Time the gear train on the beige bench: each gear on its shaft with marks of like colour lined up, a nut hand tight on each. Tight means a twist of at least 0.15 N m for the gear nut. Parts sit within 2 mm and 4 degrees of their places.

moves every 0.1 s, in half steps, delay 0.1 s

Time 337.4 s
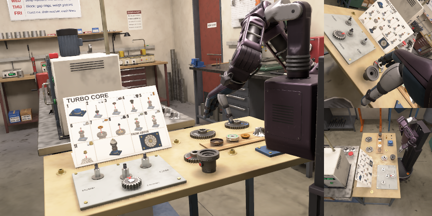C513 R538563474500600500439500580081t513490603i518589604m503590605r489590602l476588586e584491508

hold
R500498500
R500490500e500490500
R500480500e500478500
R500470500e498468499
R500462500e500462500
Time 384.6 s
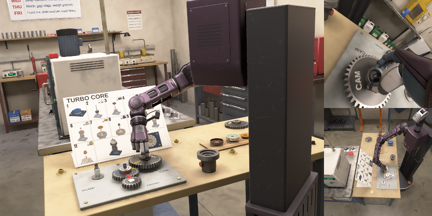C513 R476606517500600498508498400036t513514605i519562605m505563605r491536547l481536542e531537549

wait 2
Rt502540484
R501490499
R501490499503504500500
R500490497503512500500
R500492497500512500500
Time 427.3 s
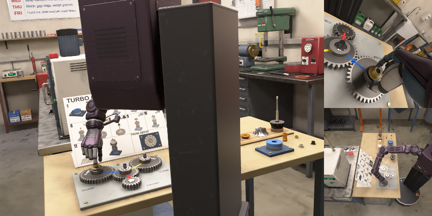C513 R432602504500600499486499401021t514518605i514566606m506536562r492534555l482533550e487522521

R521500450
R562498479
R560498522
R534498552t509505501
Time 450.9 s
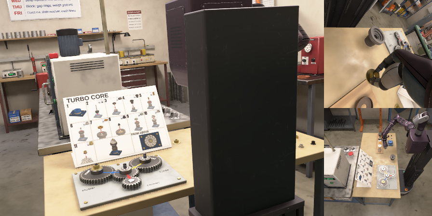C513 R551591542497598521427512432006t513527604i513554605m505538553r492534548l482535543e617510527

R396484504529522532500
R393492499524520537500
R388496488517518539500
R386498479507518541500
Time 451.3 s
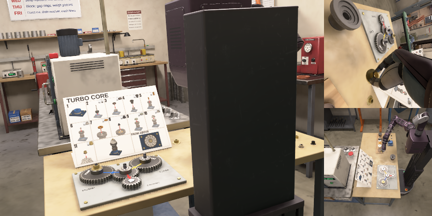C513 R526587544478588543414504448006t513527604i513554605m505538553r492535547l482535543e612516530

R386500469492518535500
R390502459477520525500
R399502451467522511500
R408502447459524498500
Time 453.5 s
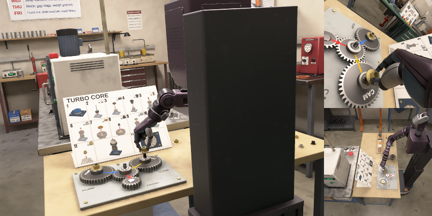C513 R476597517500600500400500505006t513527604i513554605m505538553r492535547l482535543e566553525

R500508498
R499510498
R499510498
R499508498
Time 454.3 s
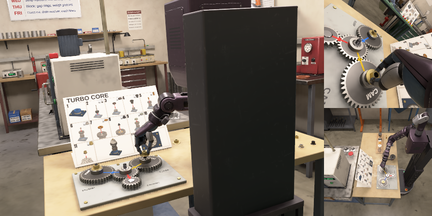C513 R476601517499600500400499505006t513527604i513554605m505538553r492535547l482535543e566554524

R500510498
hold
R500502498499500498500
Rt502514496i503484495r499501500
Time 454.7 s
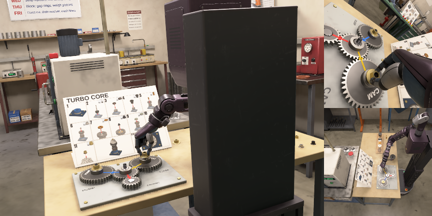C513 R476602517499600500400499505005t512528604i513554605m505538553r492535547l482535543e566555523

R499500498500500500500
hold
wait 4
R500500498500500498500t501510497i501490497
Rt500502499i500497499
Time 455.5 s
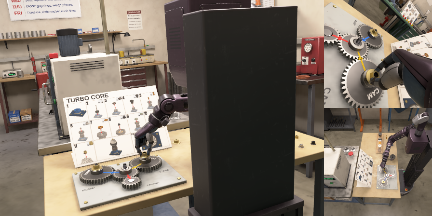C513 R476602517500600500400500505006t513527605i513554605m505538553r491536547l482535543e566555523

R499500498500500498500t500498500i500501500
R499500494t500496500i500503500
R500500482t500492500i500506500m500500501r500500501l500500501
R503500470t500491500i500508500m500499504l500500502
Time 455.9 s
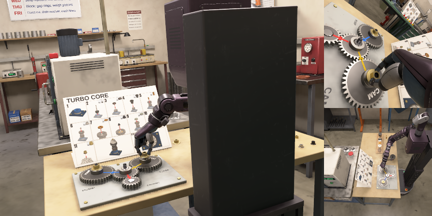C513 R476602517501600500400501505010t513525605i513557606m505538553r491536547l482535543e566555523

R514500475t500494500m500498506r500498505l500499503
R527498492i500501500m500499506r500499503l501498505
R524500530m500500505r501497504l500499503
R504500559m500501504r500499503
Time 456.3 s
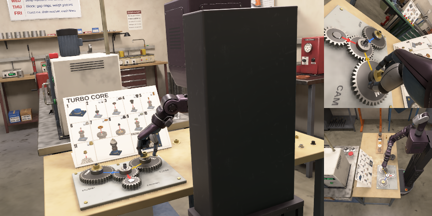C513 R480602513501600500400501505019t512518605i513563606m505536559r491534551l482533547e569556521

R467502554l500500501
R440502535i496493499r500500502
R450500478l501500501
R481498440r500500501l501500501
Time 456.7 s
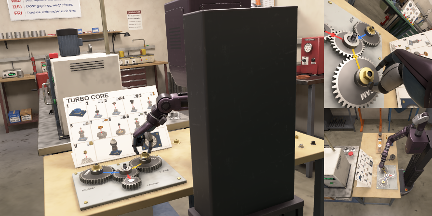C513 R473603521501600500400501505019t512517605i513561606m505537562r492533554l482533548e564553525

R528498443r500501501
R557498468t509505500l500500501
R550500524
R516502561t501501500
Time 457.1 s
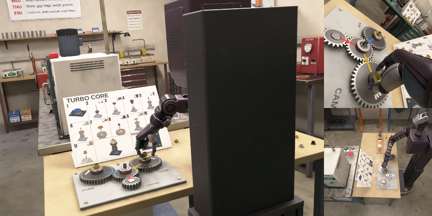C513 R480602513501600500400501505019t513517604i512561605m505537562r492534555l482533549e567556521

R468502556i499499500
R440504537t499500500i497494499
R450502478
R482500438l500499500e482516479
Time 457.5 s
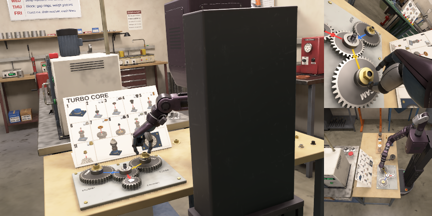C513 R473603521501600500400501505019t513518604i513561605m505537562r492534555l482533550e564553524

R529498441
R556498470t509505500
R547500526t504503500
R516500561t501501500
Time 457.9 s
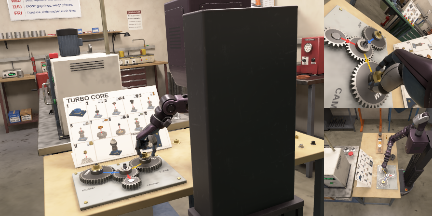C513 R480603513501600500400501505019t513517604i513561605m505537562r492534555l482532550e567556522

R468502556i499500500
R440504537i497495499
R450502478i499496499
R484498439
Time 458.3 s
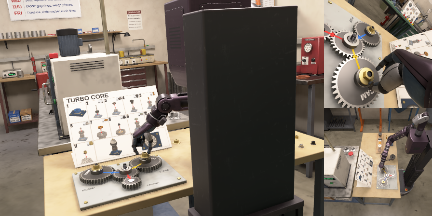C513 R473603521501600500400501505019t513518604i513562605m505537562r492534555l482532550e563553525

R529498441
R557498468t509504501i500500501
R548500524t504503500
R516502561t501501500
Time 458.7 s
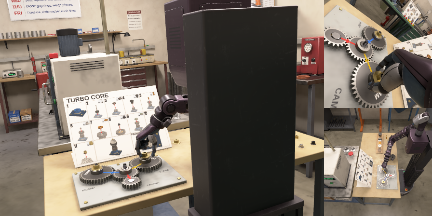C513 R480603513501600500400501505019t513517605i513561605m505537562r492534555l482532550e567556521

R468502556
R440504537t499500500i497494499
R450502476i498496499
R482498438i499499499e482518481
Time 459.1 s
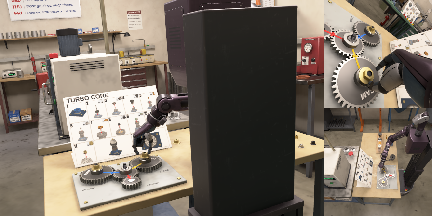C513 R473603521501600500400501505019t512517605i513561606m505537562r492534555l482532550e564553525

R529498441
R557498468t509505500
R548500524
R516502561t501501500
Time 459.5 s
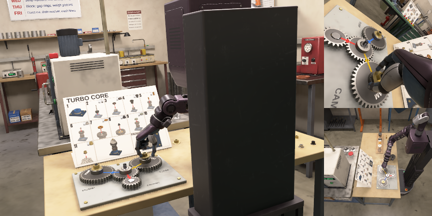C513 R480603513501600500400501505019t513517604i512560605m505537562r492534555l482532550e567555522

R470502559
R441502539
R450502478i499496500
R482500438
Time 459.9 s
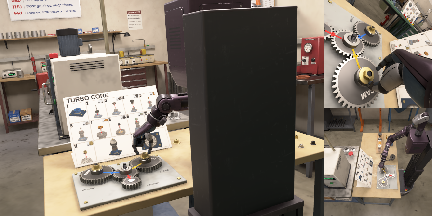C513 R473603521501600500400501505019t513518605i512561605m505537562r492534555l482532550e564553525

R528498443
R557498468t509504500
R548500524
R516502561t500501500
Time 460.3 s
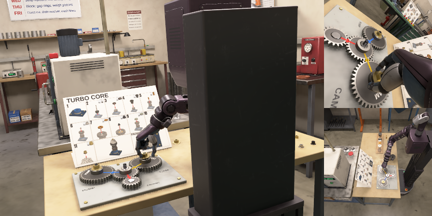C513 R480603514500600500400500504019t513518604i513561606m505537562r492534555l482532550e569555523

R468502558i499500500
R441502539i497495499e441490513
R450502478i499496499e450508492
R482500438e483520477
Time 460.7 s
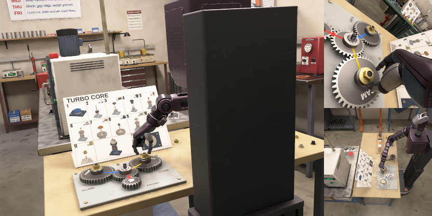C513 R473603521501600500400501505019t512518605i513561605m505537562r492534555l482532550e563553525

R529498441
R557498468t509504500
R547500526
R514502561
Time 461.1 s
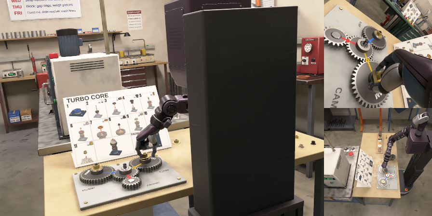C513 R480603513501600500400501505019t512517604i512561605m505537562r492534555l482532550e567555522

R470502557
R442504537
R448502477
R482498438
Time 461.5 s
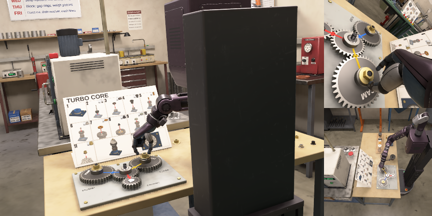C513 R473604521501600500400501505018t513518604i512561605m505537562r492534555l482532550e563552526

R530498441
R557498468t509505501
R548500524
R516502561t500501500
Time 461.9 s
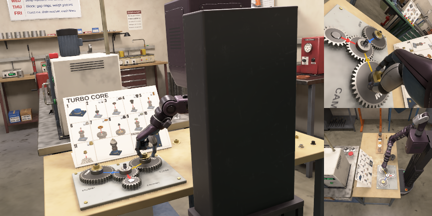C513 R480603513501600500400501505019t513517604i512561605m505537562r492534555l482532550e567555522

R470502557
R442502537i498494500e441490513
R448500477i500496500e449506492
R482500438i500499500e481520477
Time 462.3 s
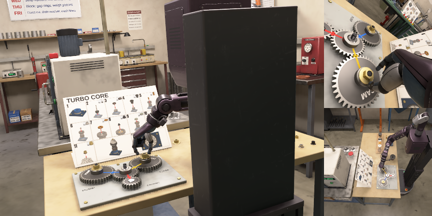C513 R473603521501600500400501505018t513518604i513561605m505537562r492534555l482532550e563552526

R529498441
R557498468t510504501
R547500526
R522502561t501501500
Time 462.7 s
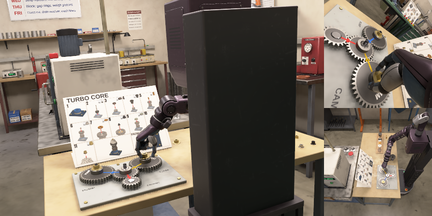C513 R480603513501600500400501505019t513517604i513561605m505537562r492534555l482532550e567555523

R503500554
R502502542i497494500
Ri498490499
Ri500497500
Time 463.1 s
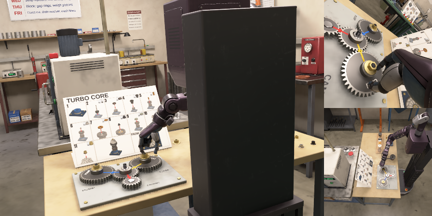C513 R481604522501600500400501505019t513518604i513562606m505537562r492534555l482532550e570552526

hold
Ri500501500
R497500497
R497500495
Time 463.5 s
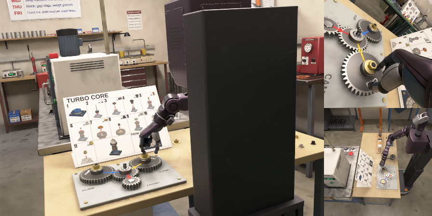C513 R481603521501600500400501505018t513518604i513560605m505537562r492534555l482532550e570552526

hold
hold
hold
R463500499
